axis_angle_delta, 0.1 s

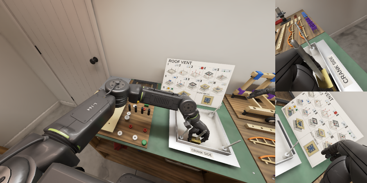R 519 -437 226, 0 0 -100, 90 44 0, 81, tips 13 -10 103, 18 89 104, 3 90 105, -11 90 102, -24 88 86. L 370 -208 68, -29 0 -96, -1 100 0, 22, tips 13 -16 104, 13 -63 105, 5 -38 53, -9 -36 47, -18 -35 43. Base. Camera 134 19 540, 71 19 -68, 26 -97 0

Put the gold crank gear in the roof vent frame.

right position: 0.0 0.0 0.0; thumb: 0.0 0.0 0.0; index: 0.0 0.0 0.0; ring: 0.0 0.0 0.0; little: 0.0 0.0 0.0
left position: 0.0 0.0 -0.8; gripper: 0.7; thumb: 0.3 -1.9 -0.4; index: 0.2 1.8 -0.4; middle: 0.0 0.0 0.1; ring: 0.0 0.0 0.0; little: 0.0 0.0 0.0
